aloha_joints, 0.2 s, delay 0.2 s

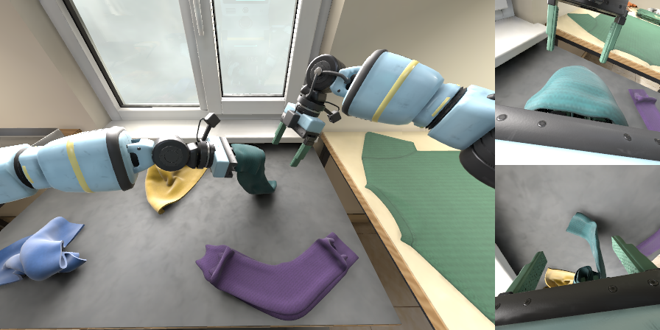R joints 135 24 -94 66 -64 85 112, 626 -111 308, -12 32 -94, -94 -34 0, 100. L joints 126 37 -99 103 108 -13 159, 587 -18 312, 31 -88 -36, -94 -33 0, 16. Torso joints 257. Base. Head 0 43. Camera 241 0 609, 73 0 -68, 0 -100 0
[2.197, 0.651, -1.727, 1.799, 1.877, -0.229, 2.780, 0.14, 2.351, 0.419, -1.642, 1.150, -1.117, 1.487, 1.950, 0.91, 0.257, 0.000, 0.000, 0.000, -0.001, 0.750]

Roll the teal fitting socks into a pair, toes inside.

[2.198, 0.652, -1.727, 1.799, 1.877, -0.229, 2.780, 0.07, 2.351, 0.419, -1.642, 1.150, -1.117, 1.487, 1.950, 0.91, 0.257, 0.000, 0.000, 0.000, 0.000, 0.751]
